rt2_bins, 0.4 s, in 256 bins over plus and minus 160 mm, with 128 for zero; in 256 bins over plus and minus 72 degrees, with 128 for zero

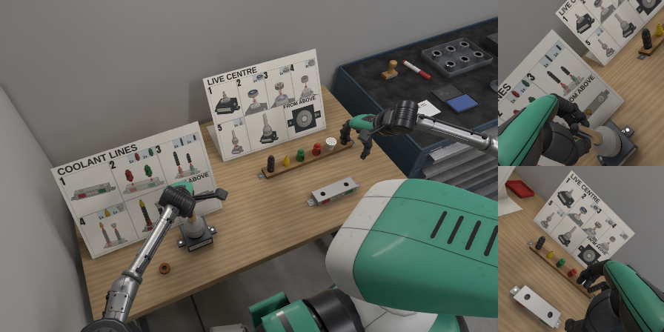R 450 -241 1095, -1 0 -100, 100 10 -1, 58, tips 14 10 124, 24 83 125, 6 83 125, -10 40 66, -21 39 59. L 500 254 1021, 0 1 -100, -97 23 1, 11, tips 14 -32 124, 24 -61 125, 5 -57 123, -11 -43 55, -22 -42 51. Base. Camera -101 337 1932, 57 -25 -78, -42 -91 -1

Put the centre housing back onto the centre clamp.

0 128 128 128 128 128 128 102 128 128 128 128 128 128 128 128 128 128 128 128 128 128 128 128 128 128 128 129 62 254 128 126 127 128 129 128 128 129 128 128 128 128 128 128 128 128 128 128
